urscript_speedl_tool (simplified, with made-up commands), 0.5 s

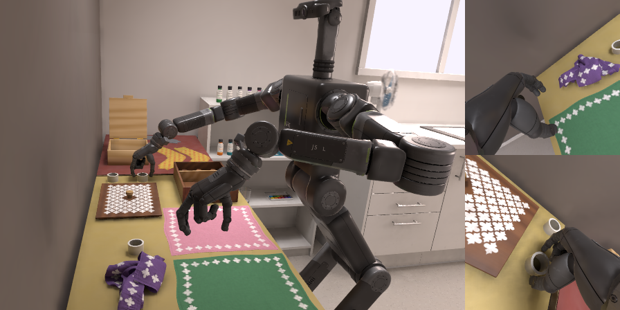R -345 557 1523, 0 100 0, -97 0 -26, 36, tips 15 12 125, 15 81 125, 7 44 74, -10 40 66, -21 39 60. L -29 374 730, 0 100 -1, 97 0 25, 67, tips 15 -6 125, 24 -87 126, 7 -88 126, -10 -40 66, -21 -39 59. Base. Camera 587, 2 28 96, 100 -7 0

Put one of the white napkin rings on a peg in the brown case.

right: speedl(in_tool([0.000, 0.000, 0.000, 0.00, 0.00, 0.00]), a=5)
right: rq_move(226)
right: set_thumb([0.000, 0.028, -0.002])
right: set_index([0.000, -0.024, -0.002])
right: set_middle([0.000, 0.000, -0.006])
right: set_ring([0.000, 0.000, -0.007])
right: set_little([0.000, 0.000, -0.005])
left: speedl(in_tool([0.000, 0.000, 0.000, 0.00, 0.00, 0.00]), a=5)
left: rq_move(76)
left: set_thumb([0.000, 0.000, 0.000])
left: set_index([0.000, 0.000, 0.000])
left: set_middle([0.000, 0.000, 0.000])
left: set_ring([0.000, 0.000, 0.000])
left: set_little([0.000, 0.000, 0.000])
set_base([0.000, 0.000, 0.000])
